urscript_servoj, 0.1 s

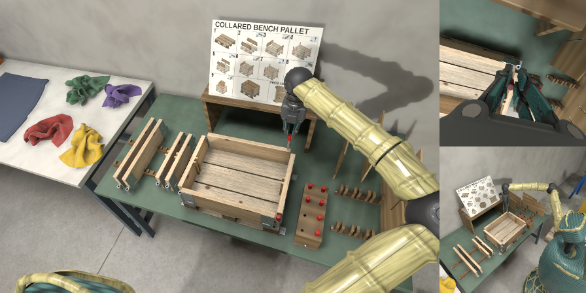R joints 136 57 51 95 -66 -91 49, 731 -430 279, -1 0 -100, -33 -94 0, 13. Torso joints 458. Base. Camera 87 -257 1062, 60 9 -79, 1 -99 -11
servoj([2.3788, 0.9920, 0.8979, 1.6604, -1.1583, -1.5837, 0.8607])
rq_move(225)
set_torso([0.458])
set_base([0.000, 0.000, 0.0000])

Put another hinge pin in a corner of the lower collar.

servoj([2.3739, 0.9900, 0.8956, 1.6582, -1.1622, -1.5731, 0.8594])
rq_move(255)
set_base([0.000, 0.000, 0.0003])
